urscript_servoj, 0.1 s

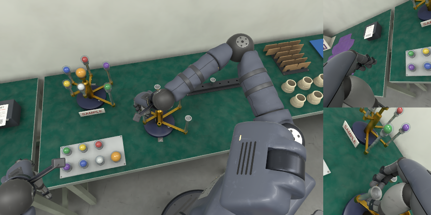R joints 110 26 -109 114 64 -73 95, 517 -42 170, 0 0 -100, 100 0 0, 20, tips 15 28 124, 24 62 125, 6 64 125, -10 43 56, -22 41 51. L joints 61 73 -24 115 76 -97 31, 474 381 311, 0 0 -100, -100 0 0, 96, tips 15 12 123, 21 -106 124, 4 -106 125, -13 -107 122, -28 -104 102. Torso joints 649. Base. Camera 98 242 1008, 39 -36 -85, -67 -74 1
servoj([1.9135, 0.4531, -1.8980, 1.9899, 1.1218, -1.2816, 1.6528]) # right
rq_move(203) # right
set_thumb([0.015, 0.028, 0.124]) # right
set_index([0.024, 0.062, 0.125]) # right
set_middle([0.006, 0.064, 0.125]) # right
set_ring([-0.010, 0.043, 0.056]) # right
set_little([-0.022, 0.041, 0.051]) # right
servoj([1.0645, 1.2708, -0.4218, 2.0037, 1.3276, -1.6970, 0.5408]) # left
rq_move(0) # left
set_thumb([0.015, 0.012, 0.123]) # left
set_index([0.021, -0.106, 0.124]) # left
set_middle([0.004, -0.106, 0.125]) # left
set_ring([-0.013, -0.107, 0.122]) # left
set_little([-0.028, -0.104, 0.102]) # left
set_torso([0.649])
set_base([0.000, 0.000, 0.0000])

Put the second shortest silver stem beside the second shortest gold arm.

servoj([1.8975, 0.4421, -1.9038, 1.9961, 1.1006, -1.2845, 1.6763]) # right
rq_move(243) # right
set_thumb([0.015, 0.039, 0.122]) # right
set_index([0.023, 0.057, 0.124]) # right
set_middle([0.006, 0.058, 0.123]) # right
set_little([-0.021, 0.041, 0.051]) # right
set_base([0.000, 0.000, -0.0002])
